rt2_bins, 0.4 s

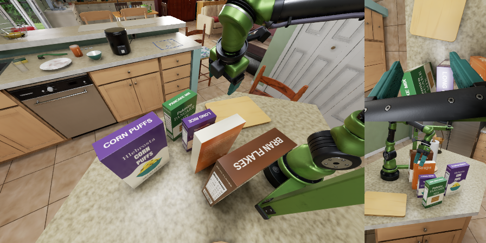R 323 163 313, 32 -36 -88, -95 -17 -28, 83. Camera 49 464 544, 58 -31 -76, -47 -88 0

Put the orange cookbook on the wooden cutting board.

0 100 146 130 181 144 129 30
